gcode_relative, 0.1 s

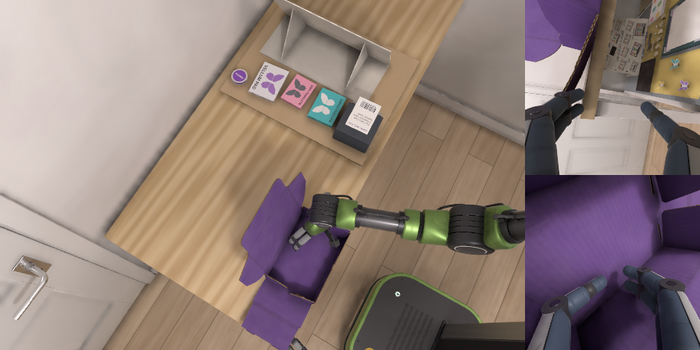R 591 -9 824, 21 48 -85, 33 79 52, 22, tips 0 -16 143, 12 23 147, -12 23 147. L 467 252 762, 91 -33 -24, -28 -9 -95, 79, tips 0 49 146, 12 -47 147, -12 -48 147. Base. Camera 557 267 2144, 17 -29 -94, -86 -50 0

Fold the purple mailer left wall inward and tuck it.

T1 G91 G1 X0.0 Y0.0 Z0.0 A0.0 B0.0 C0.0 S46.4
T1 M100 (thumb) 0.0 -1.4 -0.7
T2 G91 G1 X3.3 Y-4.5 Z15.1 A-0.4 B2.1 C-0.8 S79.7
